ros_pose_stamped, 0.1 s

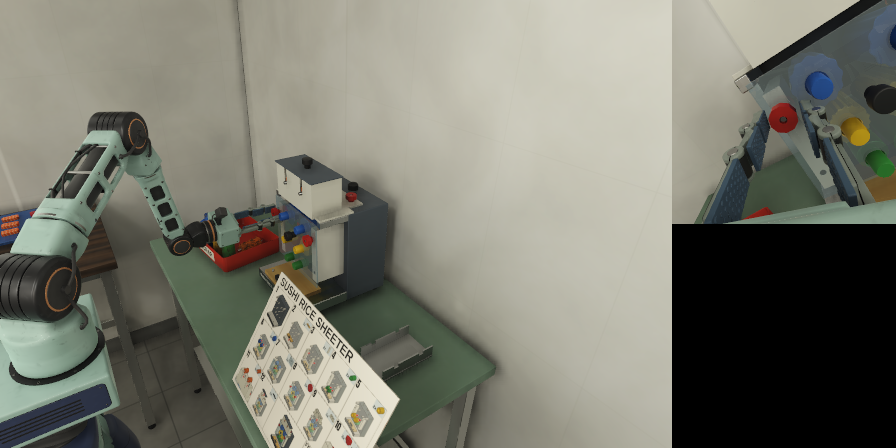R 606 334 238, 100 0 0, 1 -96 -27, 40. Base. Camera 137 -758 841, 47 74 -48, 84 -54 0
pose: {position: {x: 0.6064, y: 0.3339, z: 0.2385}, orientation: {x: -0.700, y: 0.095, z: -0.701, w: 0.099}}
gripper: {position: 0.0397}
base: {forward: 0.0000, left: 0.0000, turn_left: 0.000}

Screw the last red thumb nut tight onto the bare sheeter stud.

pose: {position: {x: 0.6054, y: 0.3347, z: 0.2387}, orientation: {x: -0.704, y: -0.074, z: -0.703, w: -0.071}}
